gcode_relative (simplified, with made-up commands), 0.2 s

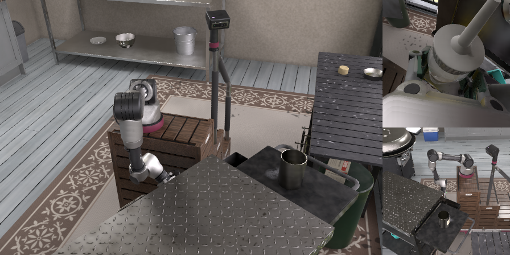R 556 226 676, 6 74 -67, 100 -8 1, 69. Camera 1775 658 1948, -79 -26 -56, -30 95 -2

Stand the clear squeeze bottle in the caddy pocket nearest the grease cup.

G91 G1 X-0.3 Y0.6 Z-1.4 A-0.1 B-0.2 C-0.1 S86.8
